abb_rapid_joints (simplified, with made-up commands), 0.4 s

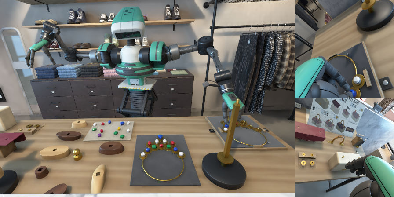R joints 94 83 -52 115 -105 98 -135, 449 -391 312, 0 0 -100, 94 -34 0, 96, tips 15 -12 123, 21 106 124, 4 106 125, -13 107 122, -28 104 102. L joints 51 110 -69 100 79 -32 37, 392 623 48, 1 -1 -100, -86 -51 0, 0, tips 15 -38 124, 16 -55 125, 6 -44 74, -10 -40 66, -21 -39 60. Torso joints 246. Base. Camera 1066 451 421, -88 -29 -38, -30 95 -3
T_ROB_R: MoveAbsJ [93.9,82.8,-52.1,114.5,-104.6,97.6,-134.5], v10, fine, tool0;
T_ROB_R: g_MoveTo 96.0;
T_ROB_R: Set_thumb [14.9,-12.0,123.1];
T_ROB_R: Set_index [21.1,105.6,124.2];
T_ROB_R: Set_middle [3.9,106.3,125.3];
T_ROB_R: Set_ring [-12.6,106.7,121.6];
T_ROB_R: Set_little [-28.1,104.4,102.2];
T_ROB_L: MoveAbsJ [50.7,109.9,-68.7,99.6,78.7,-31.9,36.6], v10, fine, tool0;
T_ROB_L: g_MoveTo 0.0;
T_ROB_L: Set_thumb [15.4,-38.1,124.0];
T_ROB_L: Set_index [16.3,-54.9,125.0];
T_ROB_L: Set_middle [6.1,-43.9,74.1];
T_ROB_L: Set_ring [-10.2,-40.1,66.1];
T_ROB_L: Set_little [-21.4,-39.1,59.6];
Set_torso [246.0];
Set_base [0.0,0.0,0.0];

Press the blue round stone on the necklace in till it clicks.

T_ROB_R: MoveAbsJ [93.9,82.7,-52.1,114.5,-104.6,97.6,-134.5], v10, fine, tool0;
T_ROB_L: MoveAbsJ [50.1,109.0,-69.6,99.1,77.2,-30.7,38.1], v30, fine, tool0;
T_ROB_L: Set_thumb [15.4,-37.1,124.8];
T_ROB_L: Set_index [16.3,-56.0,126.0];
T_ROB_L: Set_middle [6.0,-43.9,74.2];
T_ROB_L: Set_ring [-10.2,-40.2,65.9];
T_ROB_L: Set_little [-21.2,-39.1,59.5];
